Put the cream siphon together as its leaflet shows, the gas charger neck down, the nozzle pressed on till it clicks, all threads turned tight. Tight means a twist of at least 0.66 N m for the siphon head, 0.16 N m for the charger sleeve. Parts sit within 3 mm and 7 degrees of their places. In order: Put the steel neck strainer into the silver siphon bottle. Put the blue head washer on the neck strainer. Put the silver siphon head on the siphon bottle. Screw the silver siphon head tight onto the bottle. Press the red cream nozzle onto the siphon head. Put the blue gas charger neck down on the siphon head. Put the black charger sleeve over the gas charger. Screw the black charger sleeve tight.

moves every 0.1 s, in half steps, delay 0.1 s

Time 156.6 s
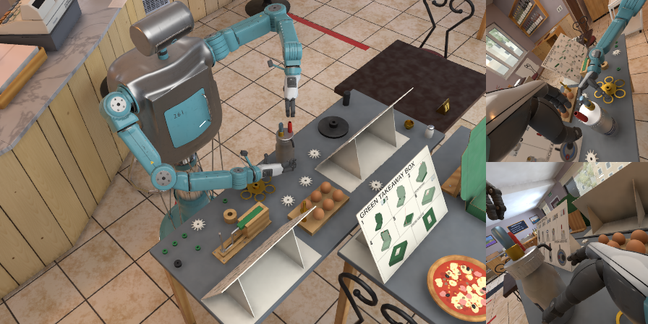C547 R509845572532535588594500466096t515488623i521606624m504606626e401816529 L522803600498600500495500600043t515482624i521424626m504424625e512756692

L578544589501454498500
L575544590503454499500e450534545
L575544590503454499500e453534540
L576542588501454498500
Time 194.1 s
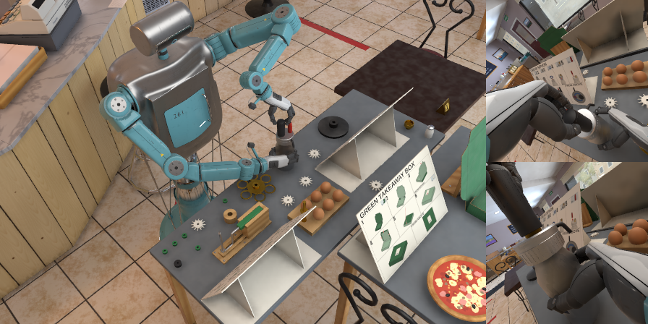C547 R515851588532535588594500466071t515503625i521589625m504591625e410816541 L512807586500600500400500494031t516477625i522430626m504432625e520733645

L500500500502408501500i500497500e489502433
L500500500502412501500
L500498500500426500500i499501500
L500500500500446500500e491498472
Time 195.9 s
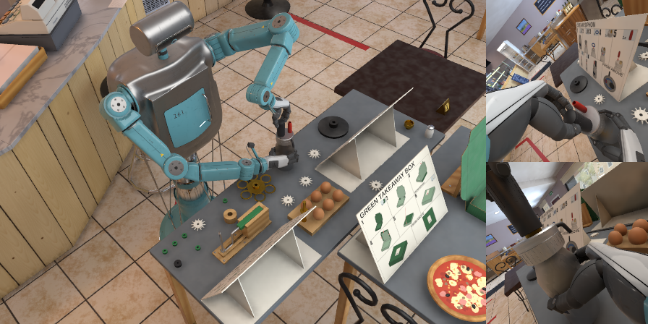C547 R515851588532535588594500466071t515503625i521589625m504591625e410816541 L512807586499600500432500426027t516476625i521433625m504436626e517732629

L500500500500542500500m500503499
L500500500500564500500m500504499e503488532
L500500500500582500500t500488497i499510498
L499500502500590500500t500487497
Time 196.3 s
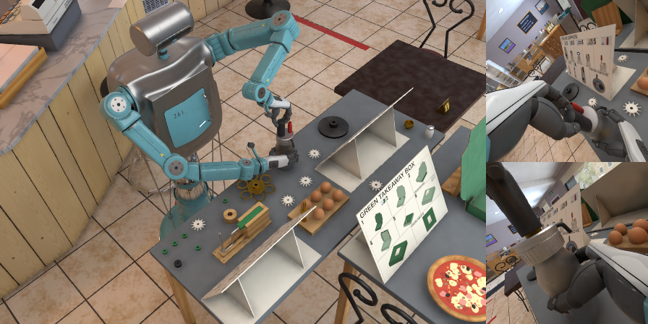C547 R515851588532535588594500466071t515503625i521589625m504591625e410816541 L512808586499600500414500450025t516474625i521434626m504435625e518731633

L499500502499590502500t501486496i499511497m500504498
L499500502499574502500t501484495i500512496m501505498e507504571
L499500502498554499500t501483495
L498500499498530499500
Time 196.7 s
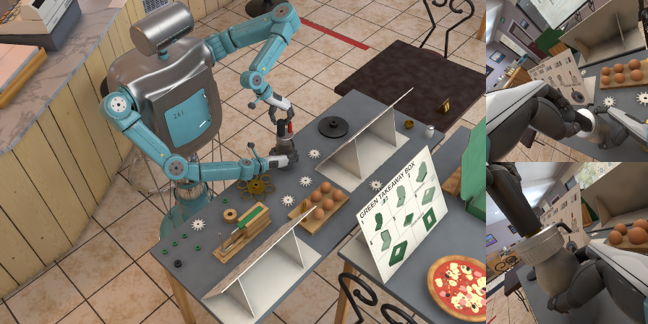C547 R515851588532535588594500466071t515503625i521589625m504591625e410816541 L512807586499600501400499508024t516474624i521434626m504436625e520732647

hold
hold
hold
L500498500500498500500t500492498i499506498m500502499
L500498500502496501500t500499500i500500501m500501500
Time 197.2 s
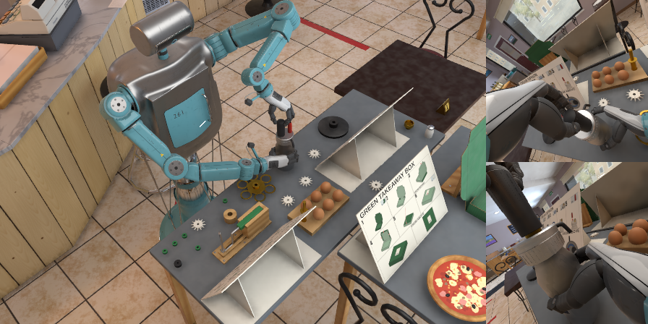C547 R515851588532535588594500466071t515503625i521589625m504591625e410816541 L511808586500600500402500521024t516474624i522434626m504435625e520732651

L500500500500492500500t500501500i500499500m500499500
L500500500500486500500t500502500i500499500m500499500
L500500500500470500500t500502500i500498500m500498500
L500500500500452500500t500502500i500497500m500497500
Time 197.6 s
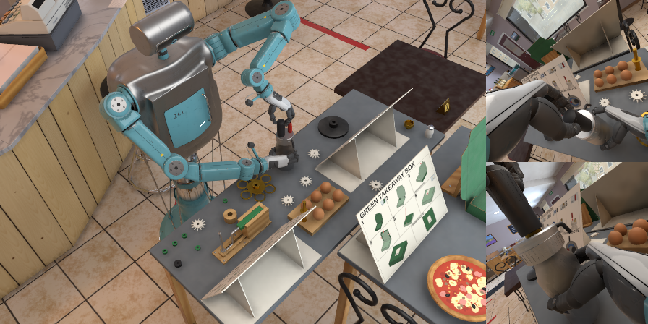C547 R515851588532535588594500466071t515503625i521589625m504591625e410816541 L512807586500600500401500516028t516476625i522432626m504434625e520732649

L500500500500430500500t500504500i500494500m500494500e491492434
L500500500500416500500t500503500i500496499
L500500500502408501500
L500500500502410501500i499500500
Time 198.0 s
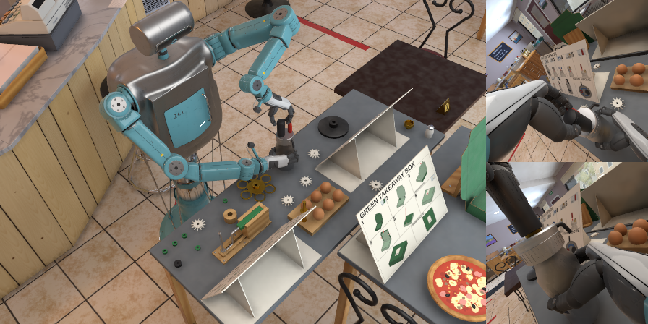C547 R515851588532535588594500466071t515503625i521589625m504591625e410816541 L512807586499600500405499470036t516479624i522427626m504429625e519731638

L500500500501426498500e491504458
L498500499501446498500t499500500
L500500500500470500500
hold
